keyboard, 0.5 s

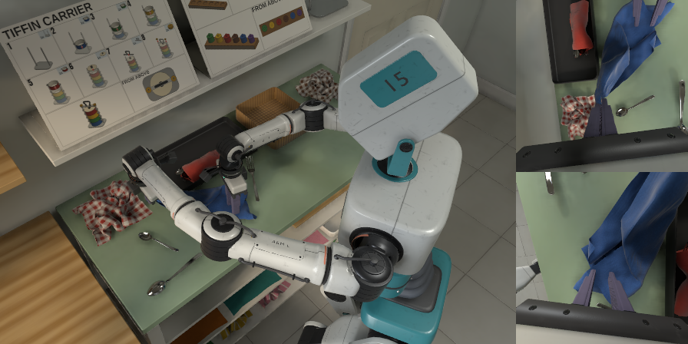R -74 1137 890, 0 100 0, -42 0 91, 31. L -312 1035 840, -10 94 32, 65 31 -69, 2. Base. Camera 1942, 0 74 67, 100 0 0

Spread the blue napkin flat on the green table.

R> f8 s1
